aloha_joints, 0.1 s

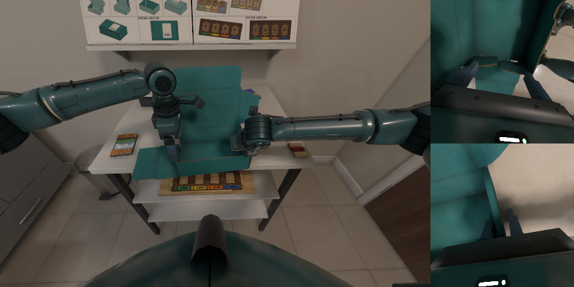R joints 87 35 -102 113 48 -76 82, 505 -116 25, 56 -4 -83, 6 -99 9, 24. L joints 88 32 -86 97 89 -93 -22, 467 111 81, 0 -1 -100, -100 -5 0, 100. Torso joints 301. Base. Head -1 44. Camera 108 -2 432, 72 -2 -70, -2 -100 0
[1.543, 0.556, -1.498, 1.687, 1.561, -1.622, -0.389, 0.91, 1.523, 0.614, -1.780, 1.970, 0.836, -1.332, 1.425, 0.22, 0.301, 0.000, 0.000, 0.000, -0.024, 0.774]

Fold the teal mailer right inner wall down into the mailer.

[1.529, 0.558, -1.516, 1.692, 1.531, -1.607, -0.395, 0.91, 1.500, 0.615, -1.796, 1.953, 0.808, -1.312, 1.428, 0.22, 0.299, 0.000, 0.000, 0.000, -0.025, 0.774]
